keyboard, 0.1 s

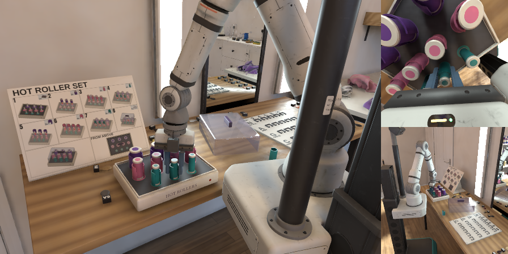R -35 459 695, -1 100 -8, 100 0 -9, 28. Base. Camera 533, 1 41 91, 100 -3 0

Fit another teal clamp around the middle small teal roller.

> z12
